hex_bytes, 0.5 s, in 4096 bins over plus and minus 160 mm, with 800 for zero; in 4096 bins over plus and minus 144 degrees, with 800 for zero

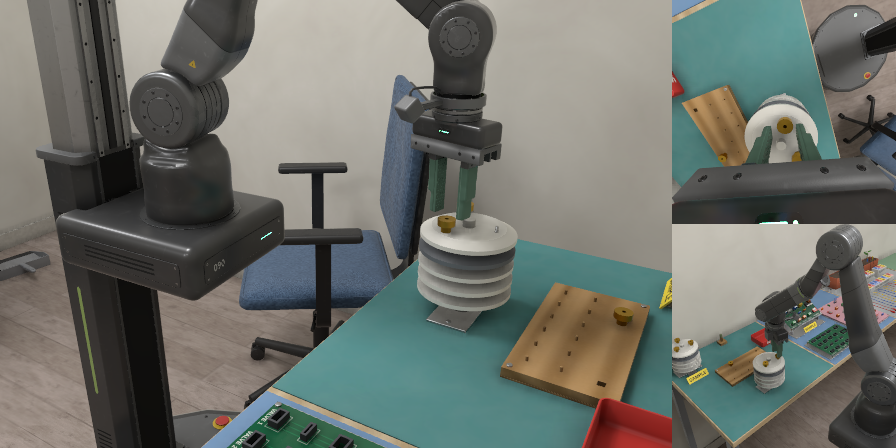R 155 309 794, 0 100 0, -68 1 73, 34. Base. Camera 480, 0 39 92, 100 0 0

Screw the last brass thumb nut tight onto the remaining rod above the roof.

5774648367FD7FE5BCB1D800800800
